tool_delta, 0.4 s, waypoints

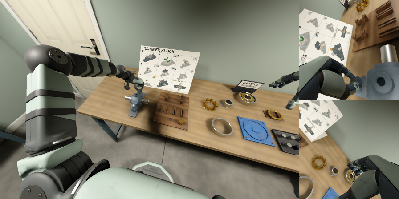R 441 253 220, 0 100 0, 25 0 97, 81, tips 13 -10 103, 18 89 104, 3 90 105, -11 90 102. L -70 508 486, 0 100 -1, -89 -1 -46, 2, tips 16 -29 104, 14 -50 104, 6 -36 58, -8 -34 52. Base. Head 14 52. Camera 597, 0 79 62, 100 0 0

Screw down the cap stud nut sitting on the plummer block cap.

R500501500 L497500499500500533501t500501500i499498500m500500501r500500500 B499499500
